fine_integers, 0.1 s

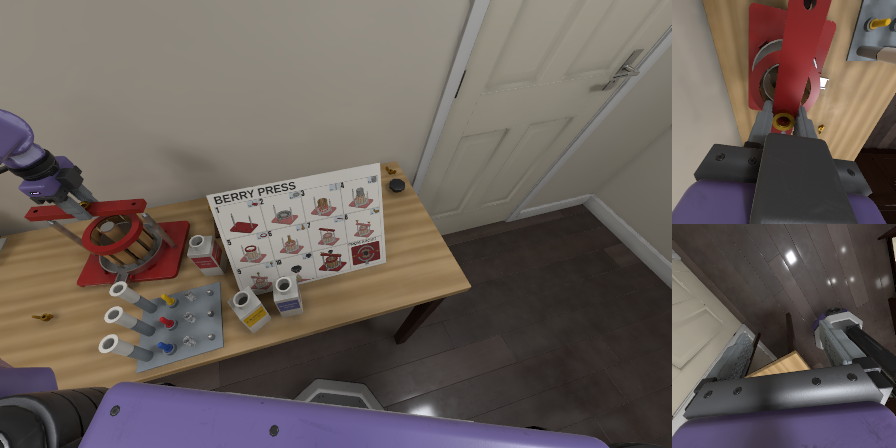R 451 -669 354, 0 0 -100, -100 6 0, 94. L 472 647 219, 0 0 -100, -98 -20 0, 32. Base. Head 6 54. Camera 123 8 726, 58 6 -81, 10 -100 0
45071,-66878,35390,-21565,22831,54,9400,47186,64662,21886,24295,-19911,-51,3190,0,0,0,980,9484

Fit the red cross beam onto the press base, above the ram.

45023,-66970,35352,-21558,22823,60,9400,47108,64556,21171,24304,-19914,-51,44,3,0,2,977,9481
